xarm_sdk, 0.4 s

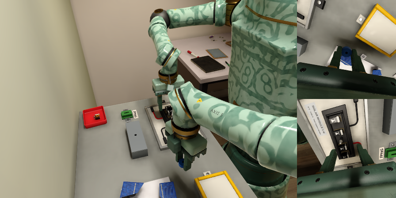R 403 -79 80, 0 -1 -100, 100 7 0, 54. L 431 202 94, 0 0 -100, -36 93 0, 25. Base. Camera 562 556 576, -11 -81 -57, -98 17 -6
right.set_servo_cartesian([402.7, -79.1, 80.4, 179.9, 0.5, 93.8])
right.set_gripper_position(415)
left.set_servo_cartesian([430.7, 202.1, 93.7, -179.8, 0.0, -158.6])
left.set_gripper_position(191)
base.move(0.0, 0.0, 0.0)

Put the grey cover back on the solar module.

right.set_servo_cartesian([481.7, -31.9, 92.4, 180.0, 0.5, 93.8])
right.set_gripper_position(531)
left.set_servo_cartesian([431.0, 202.5, 93.3, -179.7, 0.0, -158.6])
left.set_gripper_position(124)
